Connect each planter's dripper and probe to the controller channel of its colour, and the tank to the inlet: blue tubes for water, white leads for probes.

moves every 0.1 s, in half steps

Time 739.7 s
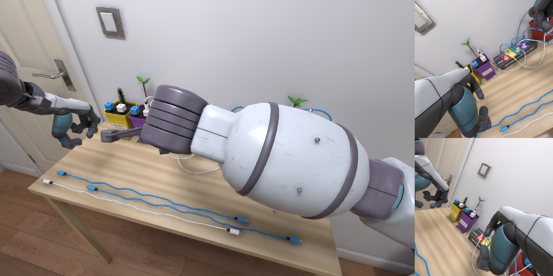C540 R473582349486595528486470594013t524534633i526582635m509555593e592563273 L411594356497599490475490404010t524463633i526421636m508446593e309557275

R500500500 B497539499
B497540499
B496540500
B496540500
L500500500 B497539500
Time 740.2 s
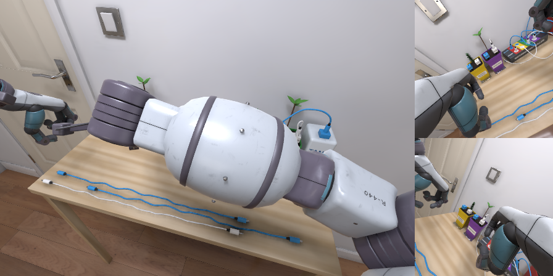C540 R453582352486595528486470594013t524534633i526582635m509555593e572563276 L392594359497599490475490404010t524463633i526421636m508446593e290557278

B497537500
B497535500
B497532500
B498528500
B498524500
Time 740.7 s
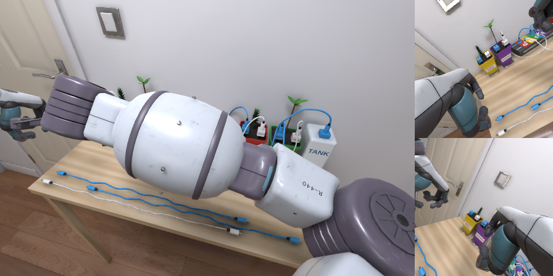C540 R436582355487595528486470594013t524534633i526582635m509555593e555563279 L374594362497599490475490404010t524463633i526421636m508446593e273557282

B498520500
B498516500
B499511500
B500506500
hold
